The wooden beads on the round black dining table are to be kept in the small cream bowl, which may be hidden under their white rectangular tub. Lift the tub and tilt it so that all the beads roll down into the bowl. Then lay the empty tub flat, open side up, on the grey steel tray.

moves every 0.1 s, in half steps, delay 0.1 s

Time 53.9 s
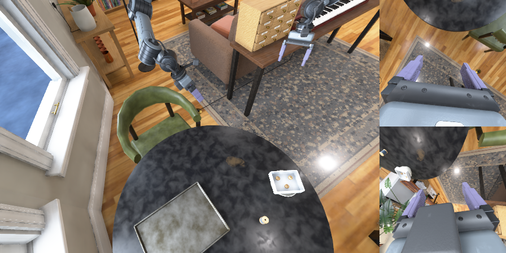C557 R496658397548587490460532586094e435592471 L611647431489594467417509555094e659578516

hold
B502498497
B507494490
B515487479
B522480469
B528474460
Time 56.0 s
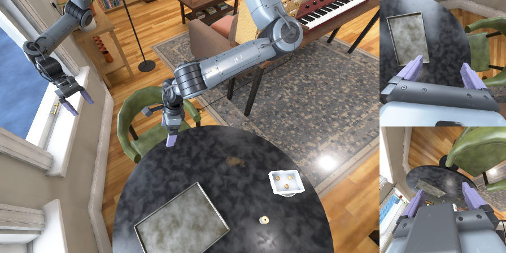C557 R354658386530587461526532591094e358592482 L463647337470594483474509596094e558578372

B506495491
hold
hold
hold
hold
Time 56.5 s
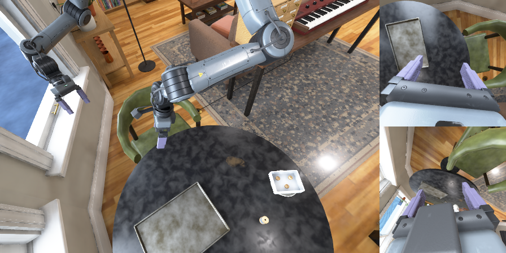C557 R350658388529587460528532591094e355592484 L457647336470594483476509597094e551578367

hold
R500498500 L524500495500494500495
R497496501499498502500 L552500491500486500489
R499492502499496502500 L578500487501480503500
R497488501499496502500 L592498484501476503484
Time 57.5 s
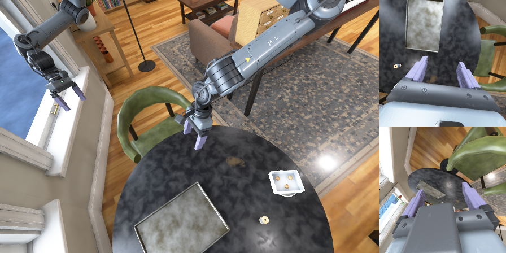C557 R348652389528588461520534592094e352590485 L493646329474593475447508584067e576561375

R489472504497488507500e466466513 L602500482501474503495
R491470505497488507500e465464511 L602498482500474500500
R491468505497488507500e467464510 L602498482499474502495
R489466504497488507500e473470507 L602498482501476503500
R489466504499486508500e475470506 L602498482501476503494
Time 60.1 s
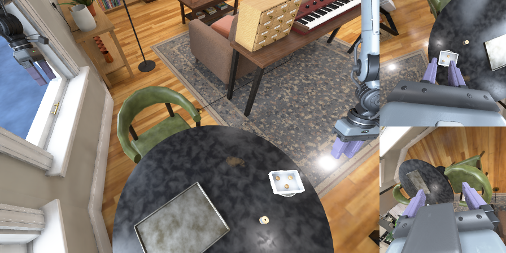C557 R337619394518591462468542585094e329557492 L613645309501593463400500496030e590523381

R498514499e499512502 L500514500e500512500
R500524500e499524502 L500524500e500524500
R500532500e499534502 L500532500e500532500
R500540500e500540500 L500540500e500540500
R500548500e502544501 L500550500e500548500
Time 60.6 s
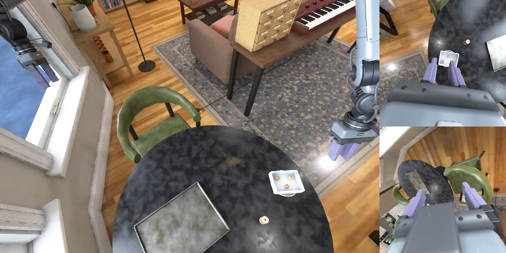C557 R337624394518591462468542585094e328562492 L613650309501593463400500496030e590528381

R500550500e502544501 L500550500e500550500
R500544500e502542501 L500542500e502542501
R500540500e500540500 L498538499e500538500
R500538500e499538502 L500540500e500538500
R500540500e499540502 L502542501e500542500
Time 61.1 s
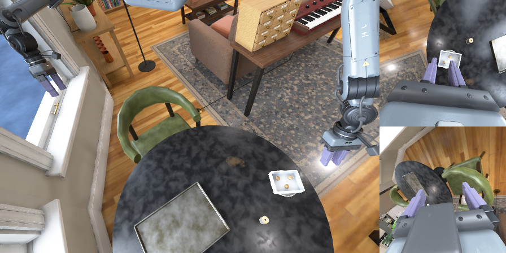C557 R337637394518591462468542585094e329574492 L613662309501593463400500496030e590541381

R500542500e500542500 L502542501e500542500
R500540500e500542500 L500540500e500538500
R500540500e500540500 L500540500e500540500
R500538500e500538500 L498538499e502538501
R500540500e500538500 L500540500e502540501
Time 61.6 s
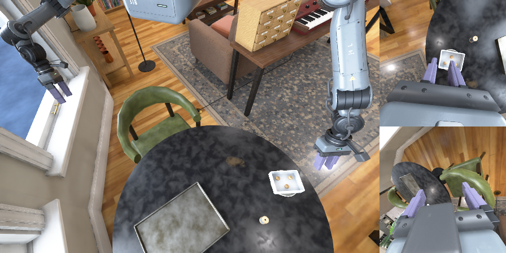C557 R337648394518591462468542585094e329586492 L613674309501593463400500496030e590553381

R500538500e499540502 L500538500e500538500
R500542500e500542500 L500542500e500540500
R500540500e500540500 L500538500e500538500
R500538500e500540500 L500538500e500536500
R500538500e500540500 L501540498e500540500
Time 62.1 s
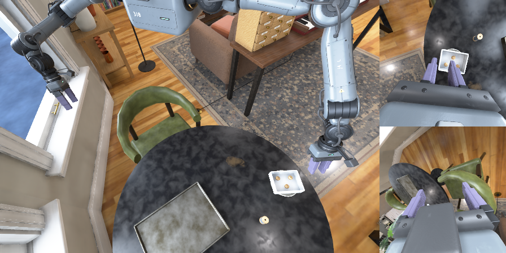C557 R337659394518591462468542585094e329597492 L613685309501593463400500496030e590564381

R500540500e500540500 L500542500e500542500
R500540500e501540503 L500540500e500540500
R500538500e500538500 L500536500e500536500
R500538500e500538500 L500536500e500536500
R500534500e499538502 L500534500e500534500
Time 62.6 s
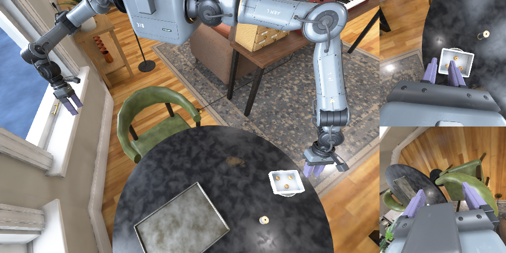C557 R337670394518591462468542585094e329608492 L613696309501593463400500496030e590575381

R500526500e497536501 L499528502e500526500
R500516500e498522499 L500518500
Re500508500
R498502499
hold
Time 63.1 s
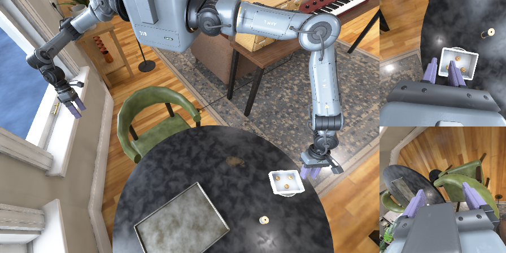C557 R337676394518591462468542585094e328615492 L613702309501593463400500496030e590581381

hold
hold
L502522496
L502544490
L500560491
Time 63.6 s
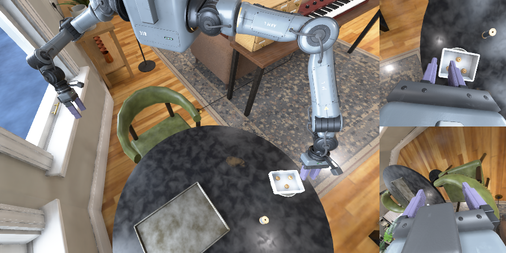C557 R337677394518591462468542585094e329615492 L613706308501593463400500496030e590583381

L501564494498498499500
L502558496
L501546498
L501534498
L500524500
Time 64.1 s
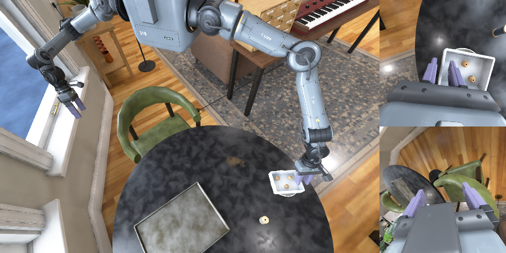C557 R337677394518591462468542585094e329615492 L613721307502593463400500495030e588602382

L500512500
hold
L500500500
L500500500500500500470
hold
hold
